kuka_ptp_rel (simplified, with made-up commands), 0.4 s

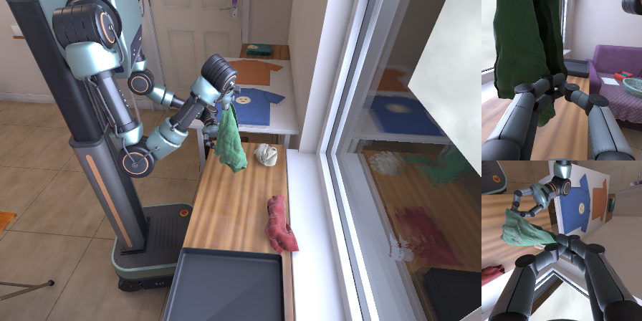R joints 6 15 132 63 -106 -35, 404 -108 394, 15 70 -70, 23 66 72, 0, tips 0 -1 143, 12 0 146, -12 4 147. L joints -6 -9 69 81 -82 -27, 355 -69 159, 8 -100 -4, -100 -8 0, 0, tips 0 2 143, 12 -3 145, -12 0 145. Torso joints 826. Base. Camera 328 -932 846, 11 74 -66, 99 -14 1

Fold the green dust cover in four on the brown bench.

L: GRIP(43.5)
L: SET_thumb({thumb_x 0.0, thumb_y 23.2, thumb_z 3.2})
L: SET_index({index_x 0.0, index_y -21.7, index_z 2.3})
L: SET_middle({middle_x 0.0, middle_y -24.2, middle_z 2.3})
